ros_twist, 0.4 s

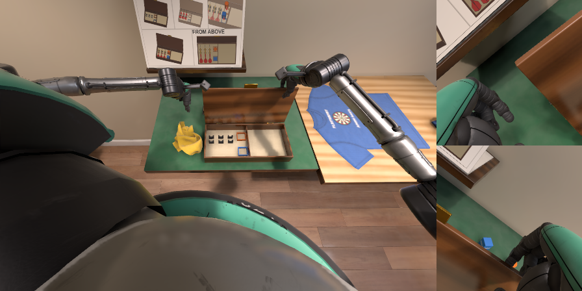R 607 -2 223, 15 7 -99, 90 41 17, 16, tips 15 25 124, 15 69 125, 6 43 75, -10 40 66, -21 39 60. L 458 341 142, 0 0 -100, -91 -42 0, 17, tips 15 -24 125, 15 -69 126, 6 -43 75, -10 -40 66, -21 -39 59. Base. Head 24 59. Camera 66 28 637, 46 21 -86, 41 -91 0

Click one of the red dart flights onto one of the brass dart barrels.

right_twist: {linear: {x: -0.166, y: -0.075, z: -0.037}, angular: {x: 0.27, y: -0.60, z: 0.00}}
right_gripper: {position: 0.016}
right_thumb: {thumb_x: 0.000, thumb_y: 0.000, thumb_z: 0.000}
right_index: {index_x: 0.000, index_y: 0.000, index_z: 0.000}
right_middle: {middle_x: 0.000, middle_y: 0.000, middle_z: 0.000}
right_ring: {ring_x: 0.000, ring_y: 0.000, ring_z: 0.000}
right_little: {little_x: 0.000, little_y: 0.000, little_z: 0.000}
left_twist: {linear: {x: 0.067, y: -0.048, z: -0.002}, angular: {x: 0.00, y: 0.00, z: 0.00}}
left_gripper: {position: 0.017}
left_thumb: {thumb_x: 0.000, thumb_y: 0.000, thumb_z: 0.000}
left_index: {index_x: 0.000, index_y: 0.000, index_z: 0.000}
left_middle: {middle_x: 0.000, middle_y: 0.000, middle_z: 0.000}
left_ring: {ring_x: 0.000, ring_y: 0.000, ring_z: 0.000}
left_little: {little_x: 0.000, little_y: 0.000, little_z: 0.000}
cmd_vel: {linear: {x: 0.000, y: 0.000}, angular: {z: 0.000}}
head: {pan: 0.00, tilt: 0.00}
